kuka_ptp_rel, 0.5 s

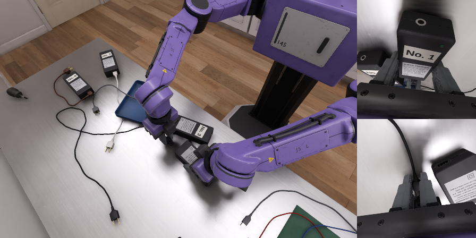R joints 101 14 70 45 81 101 90, 663 -145 24, 1 5 -100, -100 5 -1, 17. L joints 100 1 62 34 -8 -85 -46, 658 -17 30, -3 -50 -86, 100 -5 0, 60. Torso joints 636. Camera 826 115 594, -36 -41 -84, -69 72 -6

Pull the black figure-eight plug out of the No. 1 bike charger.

R: PTP_REL {A1 -2.06, A2 -3.46, A3 -0.58, A4 -8.17, A5 0.97, A6 1.35, A7 -13.14}
R: GRIP(0.0)
L: GRIP(49.7)
